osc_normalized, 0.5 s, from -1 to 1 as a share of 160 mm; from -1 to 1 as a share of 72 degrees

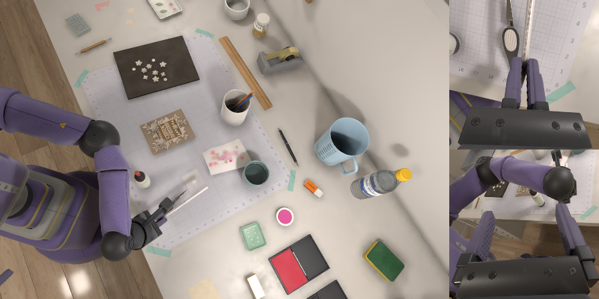R 328 -117 1075, 32 91 -26, 84 -40 -37, 68. L 460 68 821, 26 46 -85, 79 -60 -8, 6. Camera 560 30 1627, 0 32 -95, 95 29 10

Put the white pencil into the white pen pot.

[0.000, -0.001, 0.000, 0.000, 0.000, 0.000, -1.00, 0.055, 0.299, 0.415, 0.165, 0.170, -0.343, 0.87]
